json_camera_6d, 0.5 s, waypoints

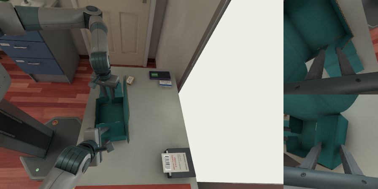R -171 196 618, 8 3 100, 7 100 -4, 52. L -187 7 744, -6 56 82, -97 -23 9, 34. Base. Camera 713, 8 -55 -83
{"right": {"position": [-0.171, 0.196, 0.618], "rotation": [0.994, -0.076, -0.074, 0.073, 0.997, -0.036], "gripper": 0.052}, "left": {"position": [-0.187, 0.007, 0.744], "rotation": [-0.235, 0.795, -0.559, -0.970, -0.225, 0.088], "gripper": 0.034}, "base": [0.000, 0.000, 0.000]}

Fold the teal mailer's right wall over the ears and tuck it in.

{"right": {"position": [-0.182, 0.216, 0.640], "rotation": [0.950, -0.221, -0.220, 0.119, 0.908, -0.401], "gripper": 0.036}, "left": {"position": [-0.189, 0.011, 0.750], "rotation": [-0.231, 0.795, -0.561, -0.971, -0.225, 0.082], "gripper": 0.036}, "base": [0.000, 0.000, 0.000]}
